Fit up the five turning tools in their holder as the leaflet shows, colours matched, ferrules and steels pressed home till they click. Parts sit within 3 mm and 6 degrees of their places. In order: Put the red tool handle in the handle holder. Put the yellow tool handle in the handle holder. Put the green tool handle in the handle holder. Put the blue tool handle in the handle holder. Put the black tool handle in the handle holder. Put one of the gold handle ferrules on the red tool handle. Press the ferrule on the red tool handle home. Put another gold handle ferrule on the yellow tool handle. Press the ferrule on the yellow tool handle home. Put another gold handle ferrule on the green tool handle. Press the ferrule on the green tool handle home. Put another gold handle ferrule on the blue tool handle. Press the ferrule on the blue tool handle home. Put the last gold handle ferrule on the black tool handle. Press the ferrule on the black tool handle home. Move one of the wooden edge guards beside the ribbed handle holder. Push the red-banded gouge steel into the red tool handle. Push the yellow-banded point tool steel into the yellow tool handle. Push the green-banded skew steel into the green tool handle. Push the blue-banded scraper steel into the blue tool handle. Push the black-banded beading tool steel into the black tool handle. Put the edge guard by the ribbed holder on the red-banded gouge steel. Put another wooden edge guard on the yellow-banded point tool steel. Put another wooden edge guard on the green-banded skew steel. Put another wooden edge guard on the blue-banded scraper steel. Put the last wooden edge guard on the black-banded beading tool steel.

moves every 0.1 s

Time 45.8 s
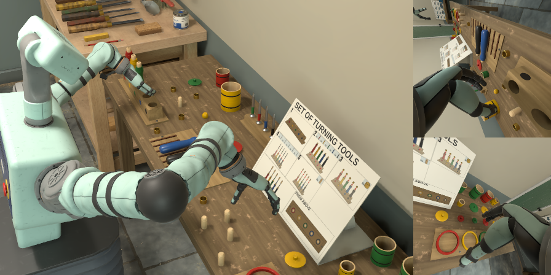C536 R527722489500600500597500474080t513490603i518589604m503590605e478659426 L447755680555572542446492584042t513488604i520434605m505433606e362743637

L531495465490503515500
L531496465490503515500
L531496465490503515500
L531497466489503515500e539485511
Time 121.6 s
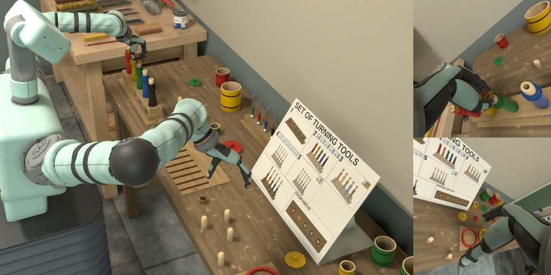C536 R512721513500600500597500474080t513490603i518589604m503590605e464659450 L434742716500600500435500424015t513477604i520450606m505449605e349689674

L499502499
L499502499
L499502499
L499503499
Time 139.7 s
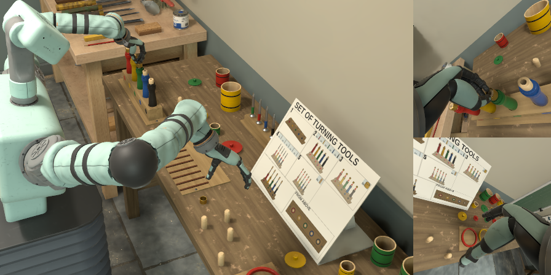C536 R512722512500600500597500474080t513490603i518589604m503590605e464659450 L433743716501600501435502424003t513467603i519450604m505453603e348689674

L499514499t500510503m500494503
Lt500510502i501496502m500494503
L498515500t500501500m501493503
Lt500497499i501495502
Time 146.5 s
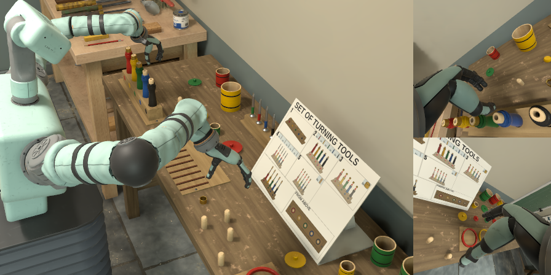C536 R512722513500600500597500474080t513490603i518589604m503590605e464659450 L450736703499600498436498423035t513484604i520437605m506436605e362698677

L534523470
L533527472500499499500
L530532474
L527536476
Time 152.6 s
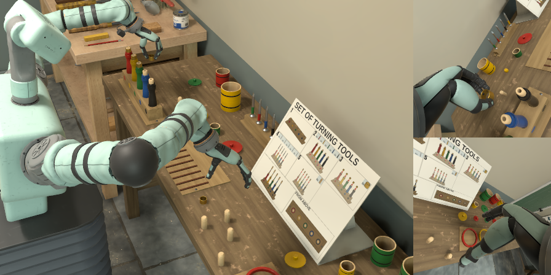C536 R512722513500600500597500474080t513490603i518589604m503590605e464659450 L448728696501600500400501496015t513476604i520448606m505448605e355693676

L481504509499517500500
L484515507499517501500
L490520505500513501500
L495520502500508500500
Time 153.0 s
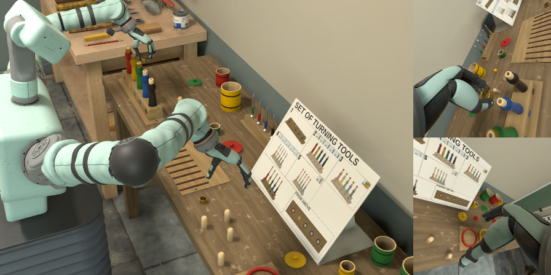C536 R512722513500600500597500474080t513490603i518589604m503590605e464659450 L441734700500600499402500520015t513476604i520448606m505448605e354696676

L497512500
hold
L499498498501500501500
hold
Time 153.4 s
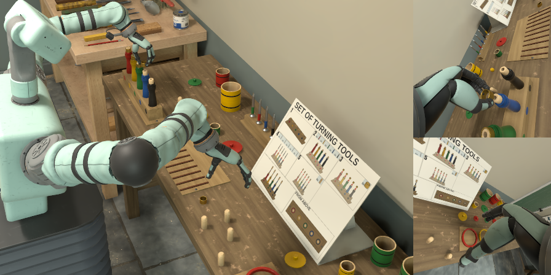C536 R512722513500600500597500474080t513490603i518589604m503590605e464659450 L441737701500600499403500523015t513476604i520448606m505448605e354698676

hold
hold
hold
L500499499
L500501498i499507498
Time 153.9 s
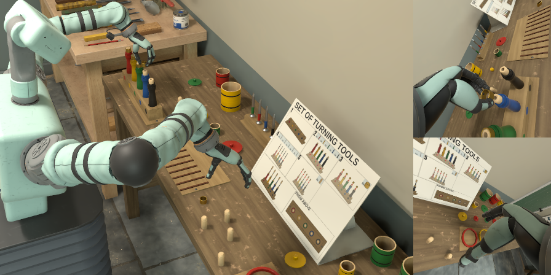C536 R512722513500600500597500474080t513490603i518589604m503590605e464659450 L441738700500600500403500523015t513476604i520448606m505448605e354698676

L500503498
L500504498
L500504499
L500504499
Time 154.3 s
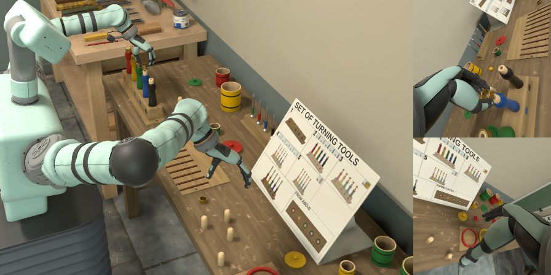C536 R512722513500600500597500474080t513490603i518589604m503590605e464659450 L441740700500600500403500523015t513476604i521449605m505448605e354699676

L500503498
L500503498
L500503499
L500503499
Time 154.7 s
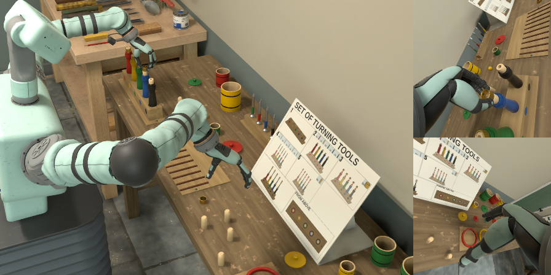C536 R512722513500600500597500474080t513490603i518589604m503590605e464659450 L442742700500600500403500523015t513476604i521449605m505448605e354700676

L499502499
L499502499
L499504499
L499505499
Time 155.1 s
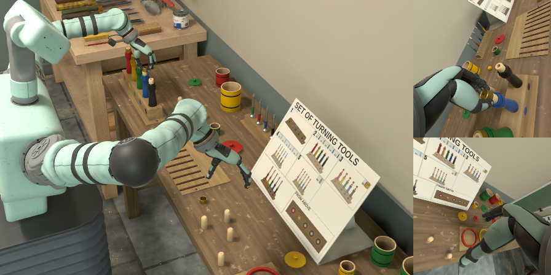C536 R512722513500600500597500474080t513490603i518589604m503590605e464659450 L442743700500600500403500523015t513476604i521449605m505448605e354701676

L499506499
L499508499
L500496500
L499492500
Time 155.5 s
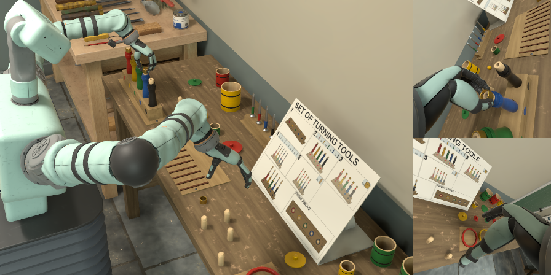C536 R512722513500600500597500474080t513490603i518589604m503590605e464659450 L442744700500600500403500523015t513476604i520449605m505448605e354702676

hold
hold
hold
hold
L499491498
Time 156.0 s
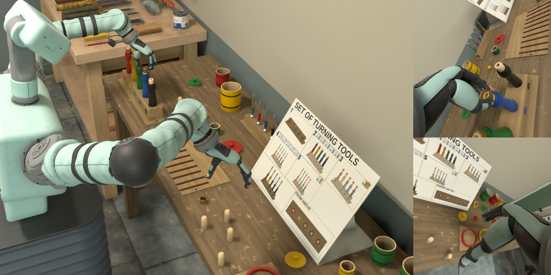C536 R512722513500600500597500474080t513490603i518589604m503590605e464659450 L442744700500600500403500523015t513476604i520449605m505448605e354701676

L499485498
L499483498
L499484499
L499489499
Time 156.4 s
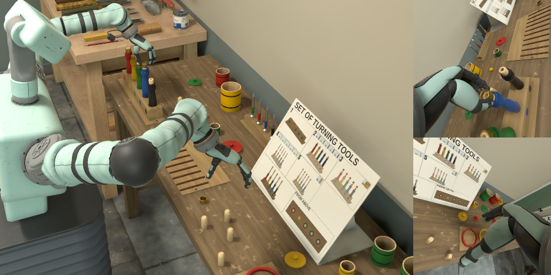C536 R512722513500600500597500474080t513490603i518589604m503590605e464659450 L442738700500600500403500523015t513476604i520449605m505448605e354699676

hold
hold
hold
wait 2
L499498497
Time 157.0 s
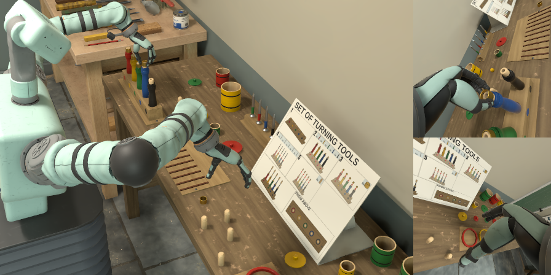C536 R512722513500600500597500474080t513490603i518589604m503590605e464659450 L442737700500600500403500523015t513476604i520449605m505448605e354698676

hold
hold
hold
L504498500
L509498501t500489497i498507497m501505498
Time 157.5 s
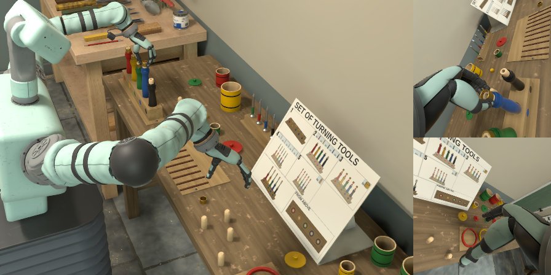C536 R512722513500600500597500474080t513490603i518589604m503590605e464659450 L442737700500600500403500523015t513476604i520449605m505448605e355699676

L511498501
L510498501
hold
L501499499
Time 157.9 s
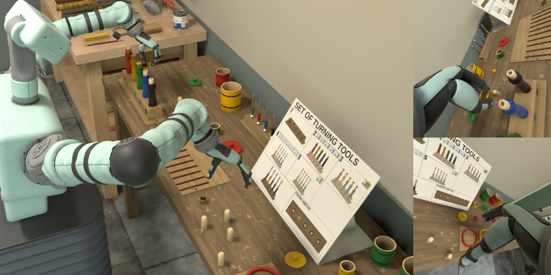C536 R512722513500600500597500474080t513490603i518589604m503590605e464659450 L446737701499600500403500523015t512477604i520450605m506448605e359701677

hold
hold
hold
L499498499
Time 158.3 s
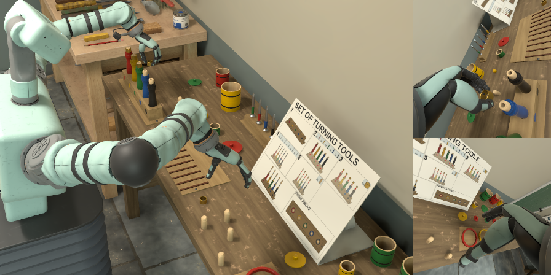C536 R512722513500600500597500474080t513490603i518589604m503590605e464659450 L447737700500600500403500523015t512477604i520450605m506448605e360701677

hold
hold
hold
L498499499500500499500
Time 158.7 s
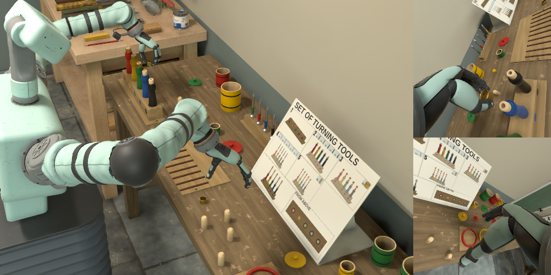C536 R512722513500600500597500474080t513490603i518589604m503590605e464659450 L447737700500600500403500523015t512477604i520450605m506448605e360701677

L496500498500500498500
L494501498500500498500
L494501499500500498500t502488497i499505498
L494502498500500498500
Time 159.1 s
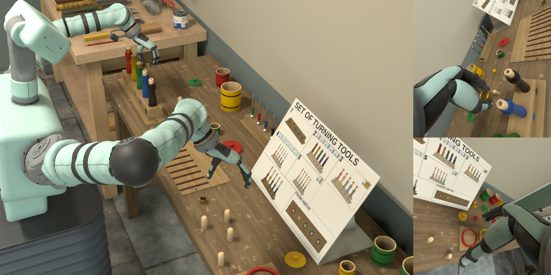C536 R512722513500600500597500474080t513490603i518589604m503590605e464659450 L445738700502600500403502523015t512477604i520449605m506448605e356701676

L494502498
L495502498500500498500
L495501498
L494501498500500498500
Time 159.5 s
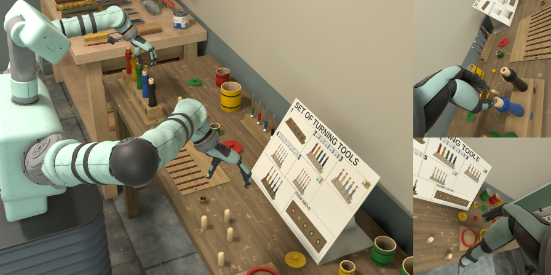C536 R512722513500600500597500474080t513490603i518589604m503590605e464659450 L443740700505600500403505523016t513477604i520449605m506448605e353701676

L494502498
L495502498500500498500
L496502498
L497503499
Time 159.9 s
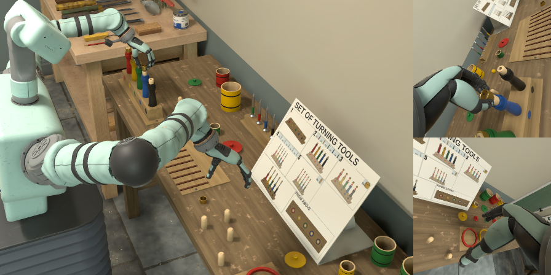C536 R512722513500600500597500474080t513490603i518589604m503590605e464659450 L441741699508600500403508523016t513477604i520449605m506448605e350700675

L498502499
L499502499
L499502499
L499503499
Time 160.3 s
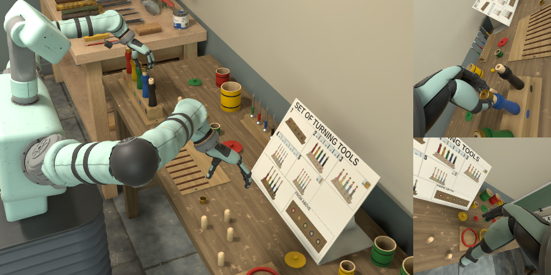C536 R512722513500600500597500474080t513490603i518589604m503590605e464659450 L441743700508600500403508523015t513477604i520449605m506448605e350701675

L499504499
L499505499
L499504499
L499502499
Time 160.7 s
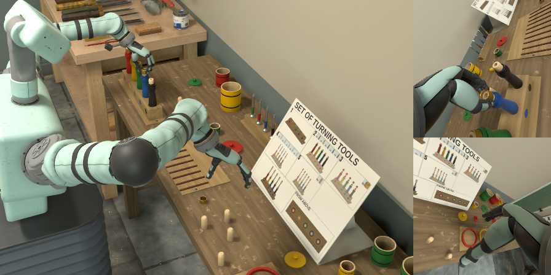C536 R512722513500600500597500474080t513490603i518589604m503590605e464659450 L441746700508600499403508523015t513477604i520449605m506448605e350703675

hold
hold
Lt501490498i499504499m499503499
Lt500496500i500502500m500501500
Lt500501500i500499500m500499500
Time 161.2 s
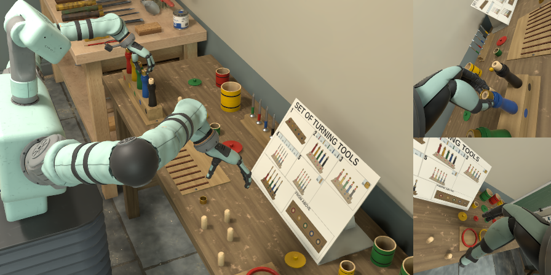C536 R512722513500600500597500474080t513490603i518589604m503590605e464659450 L441746700508600500403508523016t513477604i520449605m505448605e350703675

Li500499500
Lt500502500i500498500m500498500
Lt500502500i500498500m500498500
hold
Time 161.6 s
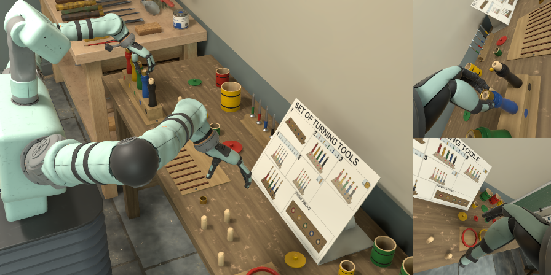C536 R512722513500600500597500474080t513490603i518589604m503590605e464659450 L441746700508600500403508523020t512479605i520447605m506446605e350703675

Lt500501500i500498500m500497500
Lt500499500i500498500
Li500497500
Lm500499500
L499495499m500499500
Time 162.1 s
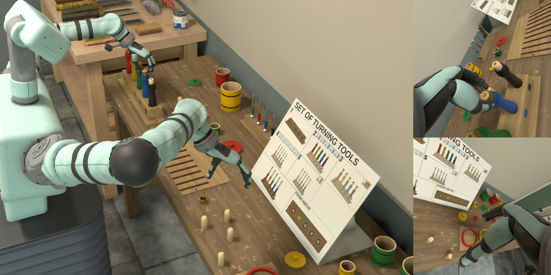C536 R512722513500600500597500474080t513490603i518589604m503590605e464659450 L441746700508600500403508523023t512479605i520443605m506443605e350703675

L499492499
L498490499
L498490500t500497500i500501500m500502500
L498493500t500494500i500504500m500505500
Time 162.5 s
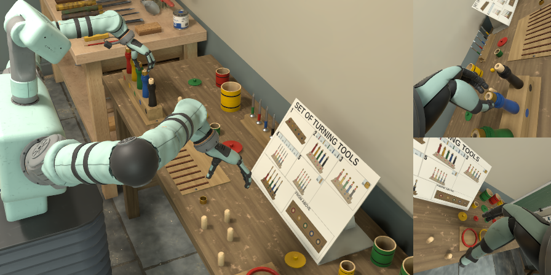C536 R512722513500600500597500474080t513490603i518589604m503590605e464659450 L440743700508600500403507523023t512479605i520443605m506443605e350701675

hold
Li500504500m500504500
Lt501494499m499503499
L499501499t500499500i500501500m500501500
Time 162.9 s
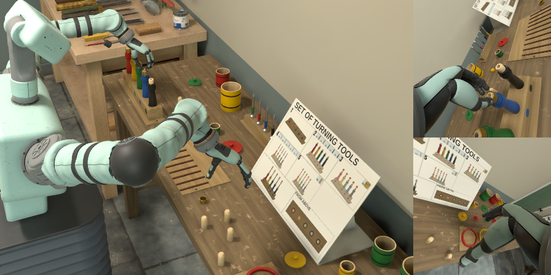C536 R512722513500600500597500474080t513490603i518589604m503590605e464659450 L440742700508600500403508523013t513473605i520447605m506448605e350701675

L499503499i500501500
L499504499
L499505499t500502500
L499508499m500499501
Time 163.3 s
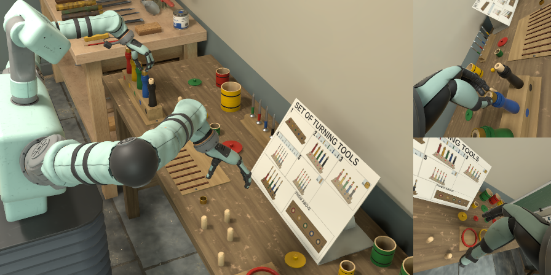C536 R512722512500600500597500474080t513490603i518589604m503590605e464659450 L440743700508600500403508523012t513473605i520448605m506449604e350702675

L499510500t500501500
L499510500
L499511500m500497502
L498511501t501494499i499502500m500499502
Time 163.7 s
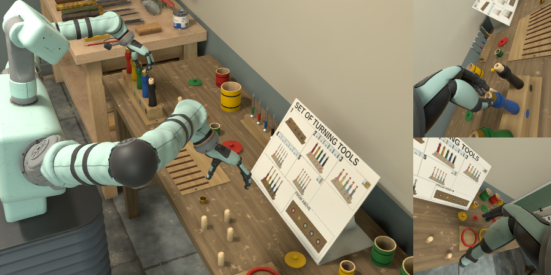C536 R512722512500600500597500474080t513490603i518589604m503590605e464659450 L441744700509600500403509523014t512476605i520448605m505450603e350702675

L498510501499500501500t501491498m500500502
hold
Li500502499
hold
L498505500499501502500
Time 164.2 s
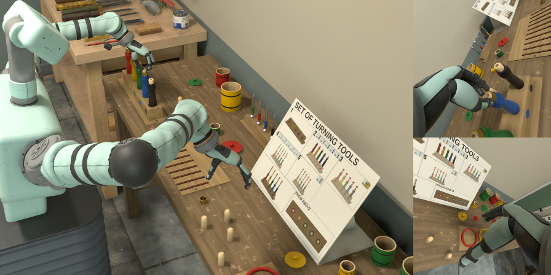C536 R512722512500600500597500474080t513490603i518589604m503590605e464659450 L441744700509600500403509523013t512475605i520449605m505450603e350703675

L498499501499501503500t501493498m500500501
L498497501t500498500i500501500
L499495499t500503501i500499501m500501499
L499485496t499505501i500498501m500500499
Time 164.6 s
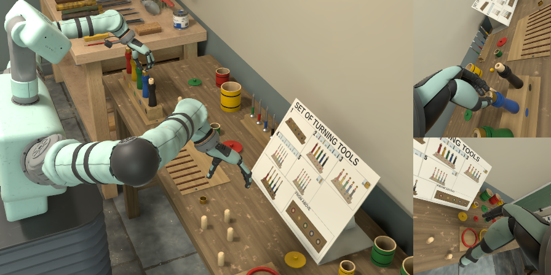C536 R512722513500600500597500474080t513490603i518589604m503590605e464659450 L440743700507600499403507523011t513473605i520449605m505450603e351702675

L501476491500501500500t500506500i500496500m500498499
L508476477500502501500t500509500i500491500m500490501
L515480463500503501500t500509500i500489500m500488502
L518487455500503501500
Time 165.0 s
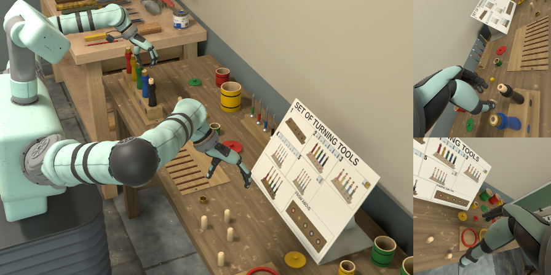C536 R512722513500600500596500474080t513490603i518589604m503590605e464659450 L445734688505600499404505527029t512482605i520440605m505440604e351697676

L519493451500503500500
L520497450500503500500m500498501
L520500450
L519502451499502500500
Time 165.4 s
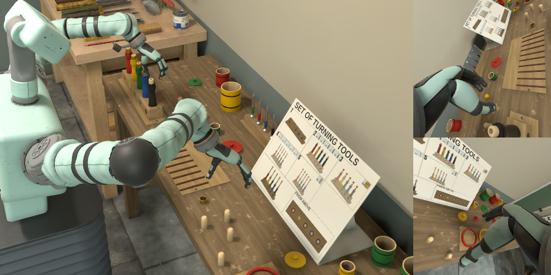C536 R512722513500600500596500474080t513490603i518589604m503590605e464659450 L454733667504600499405504530035t512485605i520437605m505437605e357698676

L519504450499503500500
L520505450500503500500
L520506451500502500500
L519507452500502501500
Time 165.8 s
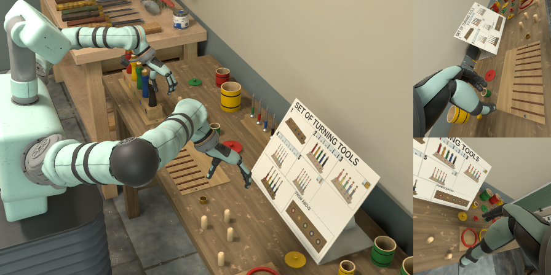C536 R512722513500600500597500474080t513490603i518589604m503590605e464659450 L463737645503600499406503533035t512485605i520437605m505437605e369704677

L519508451
L519508451500502500500
L519509452500503500500
L518510452499503500500
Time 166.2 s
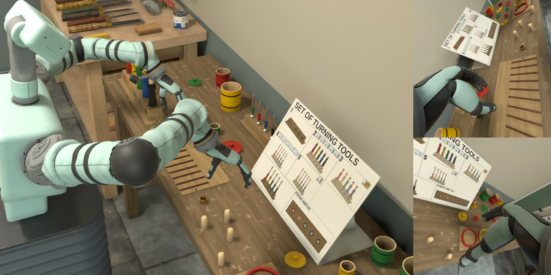C536 R512722513500600500596500474080t513490603i518589604m503590605e464659450 L472741623502600499407502536035t512485605i520437605m505437605e387710673

L518511453499502500500
L519512453500502500500
L519513452500502500500
L518514453500502500500
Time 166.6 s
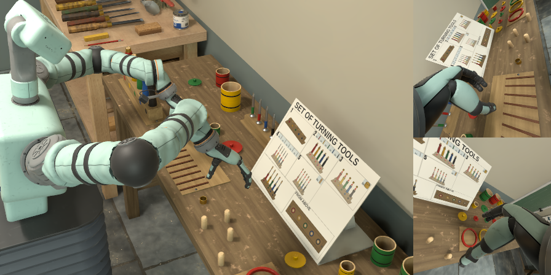C536 R512722513500600500596500474080t513490603i518589604m503590605e464659450 L479747605501600499408501539035t512485605i520437605m505437605e404715664

L518516454500502500500
L517517455500502500500
L517518455500502500500
L517520457500503500500
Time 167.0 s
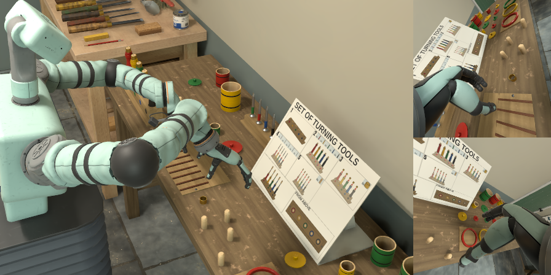C536 R512722512500600500597500474080t513490603i518589604m503590605e464659450 L489756582499600500409499542035t512485605i520437605m505437605e419721650

L517523458
L516526461499502499500
L513529466499502500500
L509527477500502500500
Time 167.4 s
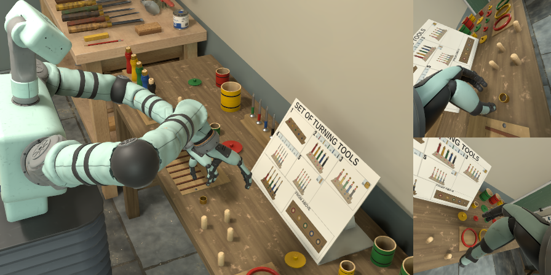C536 R512722512500600500597500474080t513490603i518589604m503590605e464659450 L495768565498600500411498546035t512485605i520437605m505437605e427727634

L504522489
L501513497
L499504501
hold
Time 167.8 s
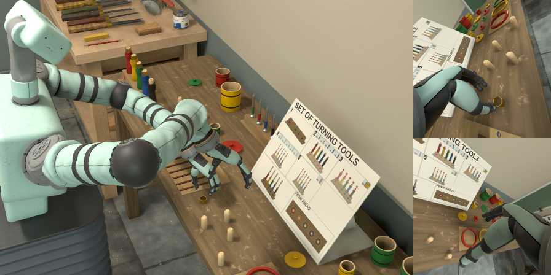C536 R512722512500600500597500474080t513490603i518589604m503590605e464659450 L496773563499600500411499546035t512485605i520437605m505437605e428730630

hold
hold
L499498500500501500500
L499502501
L498509502500500499500
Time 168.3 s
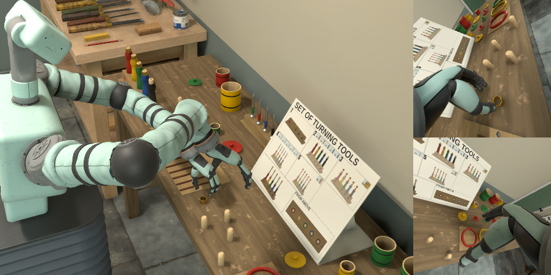C536 R512722512500600500597500474080t513490603i518589604m503590605e464659450 L496774563499600500412499547035t512485605i520437605m505437605e427731630

L498515502
L498518502500500499500
L498517501
L498514501
